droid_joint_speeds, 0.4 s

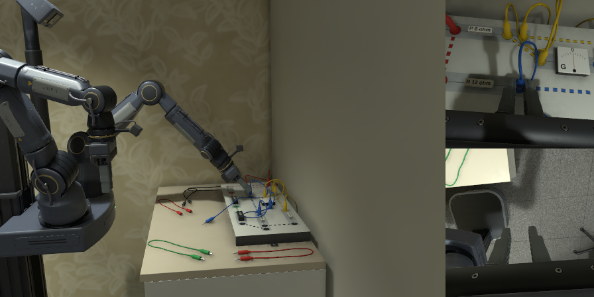R joints 11 -18 -13 115 -23 75 -18, 247 -391 1066, 0 0 -100, 0 -100 0, 25. L joints -19 57 -23 83 -52 6 56, 689 153 870, 65 0 -76, 0 -100 0, 11. Torso joints 511. Base. Camera 463 -1474 1371, 8 98 -20, 100 -9 -3

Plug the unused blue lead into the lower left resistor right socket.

[0.00, 0.00, 0.00, 0.00, 0.00, 0.00, 0.00, 0.77, 0.03, 0.04, 0.01, -0.01, 0.00, 0.00, -0.01, 1.00, 0.000, 0.000, 0.000, 0.000]
